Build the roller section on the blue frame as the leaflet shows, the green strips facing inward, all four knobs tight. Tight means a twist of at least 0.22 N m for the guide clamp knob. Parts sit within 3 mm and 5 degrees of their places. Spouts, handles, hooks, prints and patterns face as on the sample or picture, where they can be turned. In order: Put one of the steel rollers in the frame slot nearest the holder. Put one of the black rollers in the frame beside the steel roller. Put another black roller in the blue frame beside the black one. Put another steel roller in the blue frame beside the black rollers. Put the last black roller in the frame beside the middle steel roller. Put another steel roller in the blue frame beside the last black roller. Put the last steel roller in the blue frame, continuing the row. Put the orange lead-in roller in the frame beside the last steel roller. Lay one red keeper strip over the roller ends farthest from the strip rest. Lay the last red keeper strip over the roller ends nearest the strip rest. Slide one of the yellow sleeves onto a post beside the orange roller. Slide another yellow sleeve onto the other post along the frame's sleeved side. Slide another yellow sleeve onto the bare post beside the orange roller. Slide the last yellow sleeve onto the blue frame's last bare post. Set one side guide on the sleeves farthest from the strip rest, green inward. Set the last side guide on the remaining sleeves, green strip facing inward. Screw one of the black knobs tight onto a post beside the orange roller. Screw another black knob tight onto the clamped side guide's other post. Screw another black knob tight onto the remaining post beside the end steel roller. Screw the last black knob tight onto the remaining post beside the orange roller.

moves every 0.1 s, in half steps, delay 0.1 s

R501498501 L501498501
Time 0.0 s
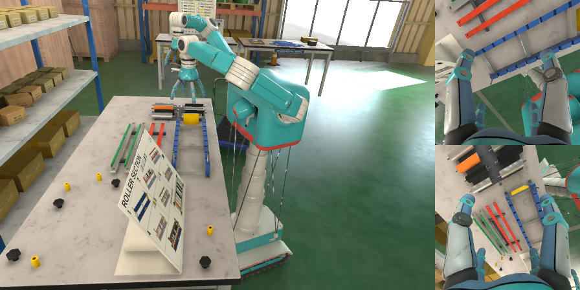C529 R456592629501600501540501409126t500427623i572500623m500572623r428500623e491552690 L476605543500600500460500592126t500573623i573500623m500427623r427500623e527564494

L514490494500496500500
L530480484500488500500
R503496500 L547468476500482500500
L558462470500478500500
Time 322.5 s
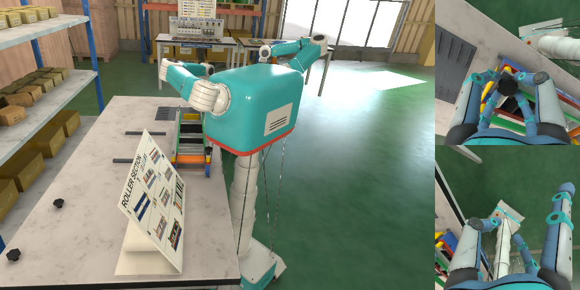C529 R574630664500600500563500423032t500477623i592500612m500523623r406500611e643561649 L492651626500600500600500494034t500524623i523500623m500476622r475500623e454584566

L501498499500388500500t500502500i503500500r499500500
L501498499500390500500r499500500
L501498499500390500500r499500500
L501498499500390500500m500499501
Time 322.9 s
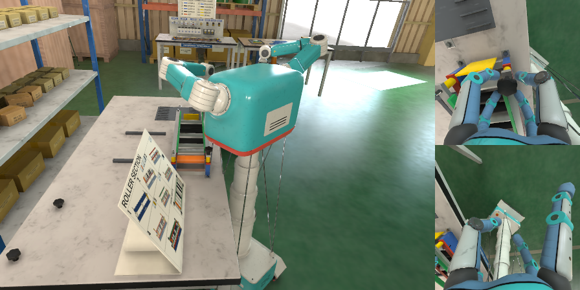C529 R574630664500600500563500423032t500477623i592500612m500523623r406500611e643561649 L492651626500600500573500568038t500526623i526500623m500474623r474500623e455583566

L501498499500388500500t500501501
L501498499500388500500
L500496500500388500500
L500496500500390500500e506482500
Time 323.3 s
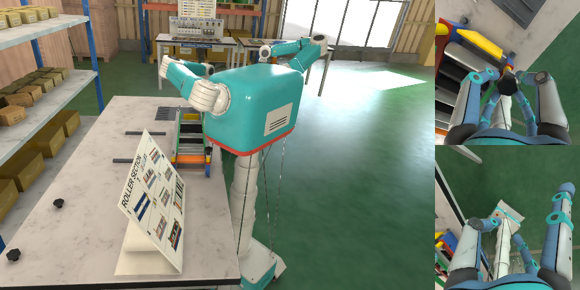C529 R574630664500600500563500423032t500477623i592500612m500523623r406500611e643561649 L492651626500600500500500600040t500527623i527500623m500473624r474500623e455581566

L501498499500390500500
L501498499500390500500
L501496499501388499500
L501498499500388500500
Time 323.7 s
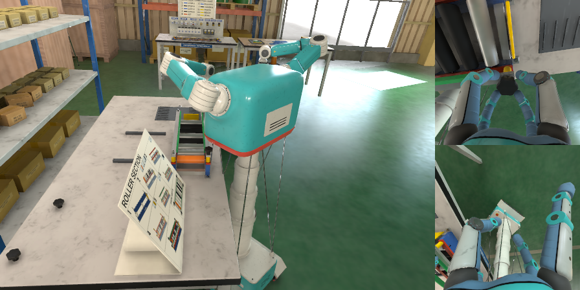C529 R574630664500600500563500423032t500477623i592500612m500523623r406500611e643561648 L492651626500600500427500569040t500527624i527500623m500473624r474500623e456578566

L501498499500390500500
L500498500500390500500t500495500i495500500m500505500r504500501
L500496500500388500500t500494500m500506500
L501498499500398500500t500494500i495500500m500506500r505500500
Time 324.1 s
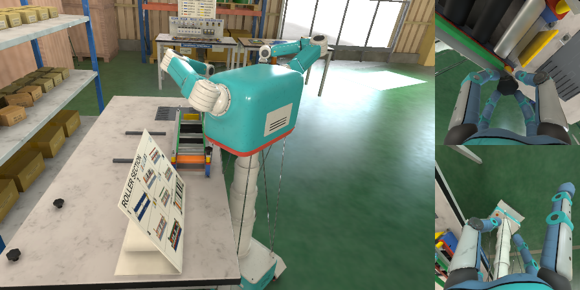C529 R574630664500600500563500423032t500477623i592500612m500523623r406500611e643561648 L492651626500600500400500494036t500525624i525500623m500475624r475500623e457575567

L501498499500438500500m500503499
L501498499500490500500t500493497i490500496m500510496r510500496
L501498499500546500500t500488494i483500492m500517491r517500492
L501498499500588500500t500487493i482500491m500518491r517500491
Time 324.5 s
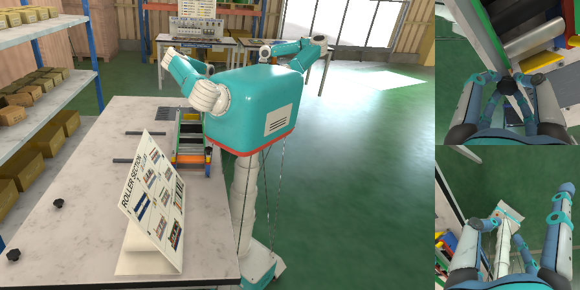C529 R574630664500600500563500423032t500477623i592500612m500523623r406500611e643561648 L492651626499600500407500464029t500522624i522500623m500479623r479500623e458573567

L501496499500608500500t500488494m500517492r516500492
L501496499500610500500i484500493
L501496499500610500500
L501496499500612500500r515500493
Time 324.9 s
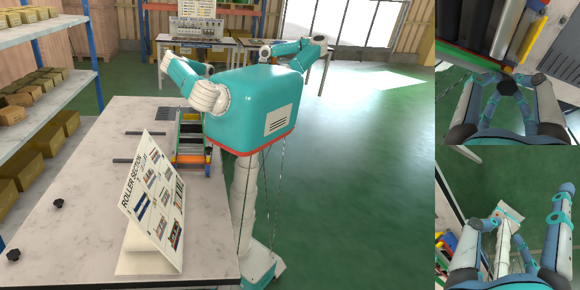C529 R574630664500600500563500423032t500477623i592500612m500523623r406500611e643561648 L492651626500600500408500539028t500521623i521500623m500479623r479500622e457576567

L501496499500612500500
L501496499500610500500
L501496499500610500500
L501496499500612500500
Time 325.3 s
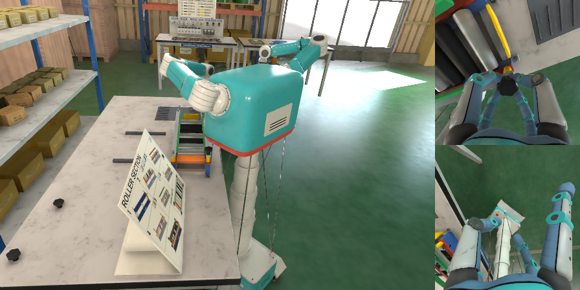C529 R574630664500600500563500423032t500477623i592500612m500523623r406500611e643561648 L492651626500600500466500594028t500521623i521500623m500479623r479500622e456579566

L501496499500612500500
L501494499501610501500
L501494499501610499500
L500496500500612500500
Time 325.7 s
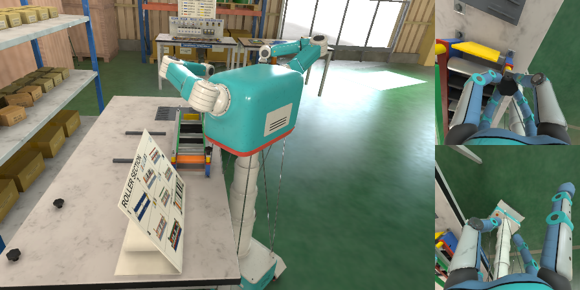C529 R574630664500600500563500423032t500477623i592500612m500523623r406500611e643561648 L492651626500600500545500589028t500521623i521500623m500479623r479500622e455582566

L501496499500612500500
L501494499500612500500
L501494499500610500500
L501494499501610501500
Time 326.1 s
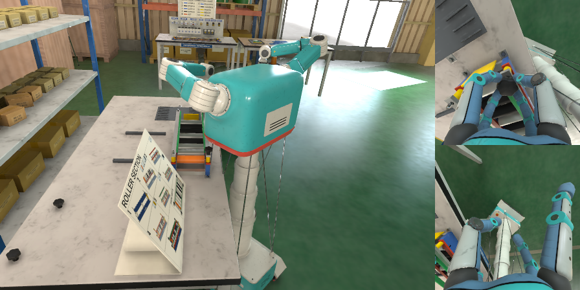C529 R574630664500600500563500423032t500477623i592500612m500523623r406500611e643561648 L492651626500600500593500538028t500521623i521500623m500479623r479500622e454584566

L501494499500612500500
L501494499500612500500
L503494500500610500500
L501494499500604500500
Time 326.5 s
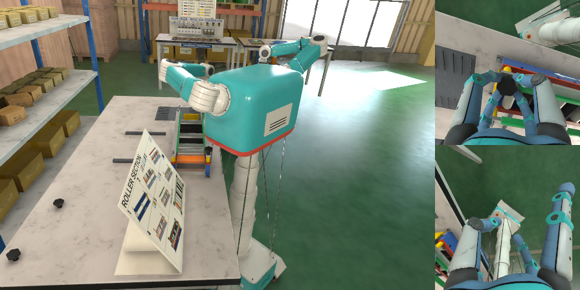C529 R574630664500600500563500423032t500477623i592500612m500523623r406500611e643561648 L491651626500600500586500450028t500521623i521500623m500479623r479500622e454585566

L501494499500566500500
L501494499500526500500i484500492
hold
hold
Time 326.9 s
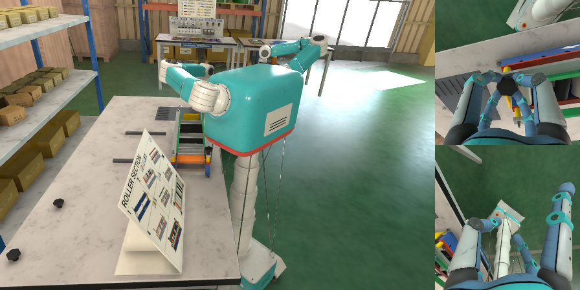C529 R574630664500600500563500423032t500477623i592500612m500523623r406500611e643561648 L491651626500600500560500420028t500521623i521500623m500479623r479500622e454586566

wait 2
L501492499
L503492497
hold
Lt500487494i481500491m500519491r517500492
Lt500485492i479500489m500521489r520500490
Lt500483491i477500487m500524487r522500488
L503492497500498500500t500491497i488500495m500512495r511500496
L503492497500496500500t500501500i500500501m500500501r500500501
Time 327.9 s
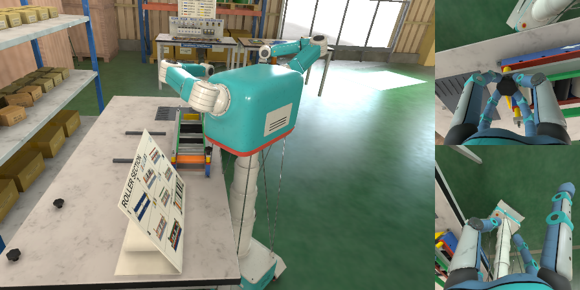C529 R574630664500600500563500423032t500477623i592500612m500523623r406500611e643561648 L492651626500600500560500420027t500520623i521500622m500479623r479500622e454586566

L503492497500496500500t500502500i502500500m500498500r498500500
L503494497500496500500t500503500i503500500m500497500r498500500
L501496499500472500500t500503500i503500499m500497499r497500499
L501498499500430500500t500503500
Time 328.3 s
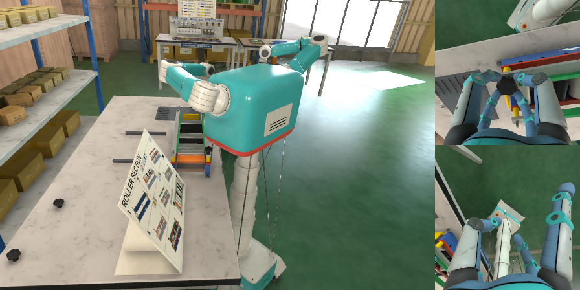C529 R574630664500600500563500423032t500477623i592500612m500523623r406500611e643561648 L492650626500600500564500423034t500523623i523500623m500476624r476500623e454585566

L501498499500400500500
L500498500500390500500m500499500
L500498500500390500500t500501500i501500500m500499500r499500500
L501498499500390500500
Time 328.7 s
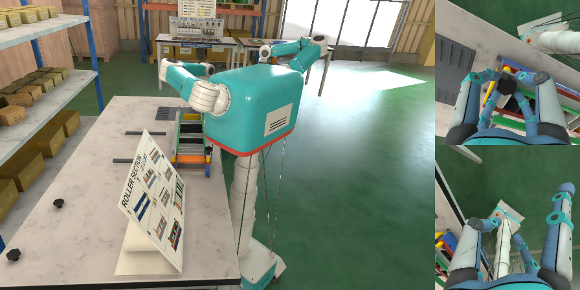C529 R574630664500600500563500423032t500477623i592500612m500523623r406500611e643561648 L492650626500600500599500484038t500526623i525500623m500474623r475500623e454585566

L501498499500388500500i501500500r499500500
L500498497500388500500
L499498499500390500500
L500498500500390500500
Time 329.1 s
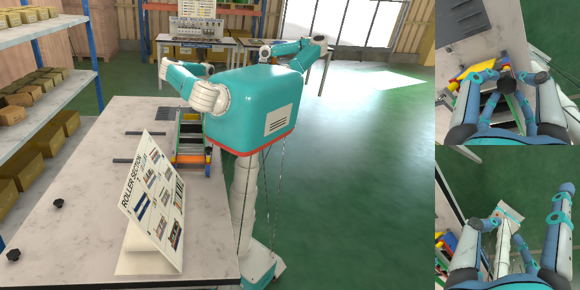C529 R574630664500600500563500423032t500477623i592500612m500523623r406500611e643561648 L492650626500600500579500561039t500526623i526500623m500474623r474500623e454583566

L503498500500390500500
L501496499500388500500
L501496499500388500500e503486500
L501498499500388500500
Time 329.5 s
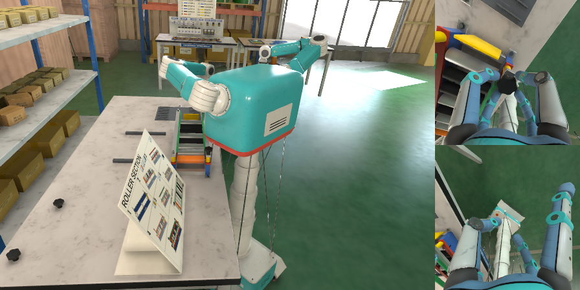C529 R574630664500600500563500423032t500477623i592500612m500523623r406500611e643561648 L492650626500600500510500599039t500526623i526500623m500474623r474500623e455582566

L501498499500390500500
L501498499500390500500
L500496500500390500500
L501498499500388500500
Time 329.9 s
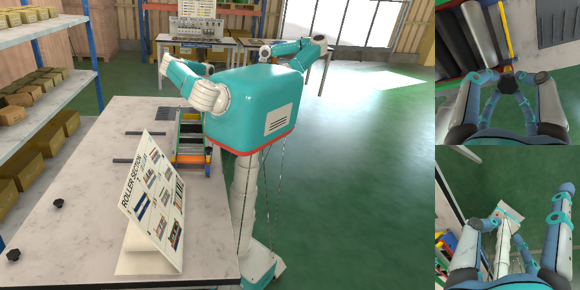C529 R574630664500600500563500423032t500477623i592500612m500523623r406500611e643561649 L492650626500600500435500576039t500526623i526500623m500474623r474500623e456579566

L501498499500388500500
L501498499500390500500
L501498499500390500500t500495500i496500500m500505500r504500500
L501498499500388500500
